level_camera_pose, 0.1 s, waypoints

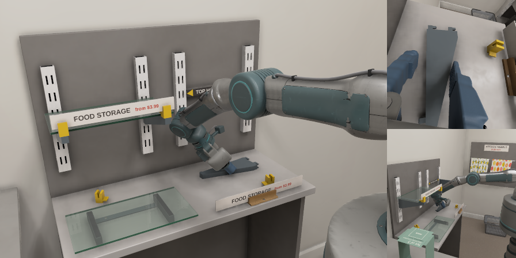R 115 579 1100, 62 76 18, 28 -1 -96, 67. Base. Camera 602, -1 36 93, 100 2 0
R529645525562576518528499404067 B500500500

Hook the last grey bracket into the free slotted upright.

R529645525561577519529501404067 B499500500
